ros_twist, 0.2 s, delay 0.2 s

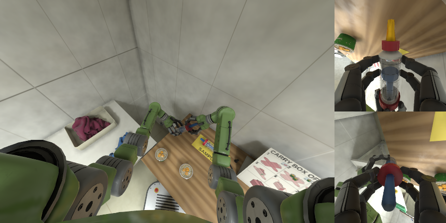R 505 -97 205, 5 63 -78, -70 -53 -47, 43, tips 19 -30 146, 18 29 146, -18 26 145, -18 -27 146. L 509 -37 125, -26 -74 -62, 96 -22 -14, 40, tips 19 28 145, 18 -28 146, -18 -28 146, -18 28 145. Base. Camera 109 8 882, 60 7 -80, 12 -99 0

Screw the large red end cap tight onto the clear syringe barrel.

right_twist: {linear: {x: 0.006, y: 0.002, z: 0.003}, angular: {x: 0.09, y: 1.37, z: -1.72}}
right_gripper: {position: 0.029}
right_thumb: {thumb_x: 0.000, thumb_y: 0.000, thumb_z: 0.000}
right_index: {index_x: 0.000, index_y: 0.000, index_z: 0.000}
right_middle: {middle_x: 0.005, middle_y: 0.001, middle_z: -0.002}
right_ring: {ring_x: 0.005, ring_y: 0.000, ring_z: 0.000}
left_twist: {linear: {x: 0.001, y: 0.000, z: 0.002}, angular: {x: -0.03, y: -0.25, z: 0.32}}
left_gripper: {position: 0.025}
left_thumb: {thumb_x: 0.000, thumb_y: 0.000, thumb_z: 0.000}
left_index: {index_x: 0.000, index_y: 0.000, index_z: 0.000}
left_middle: {middle_x: 0.000, middle_y: 0.000, middle_z: 0.000}
left_ring: {ring_x: 0.000, ring_y: 0.000, ring_z: 0.000}
cmd_vel: {linear: {x: 0.000, y: 0.000}, angular: {z: 0.00}}
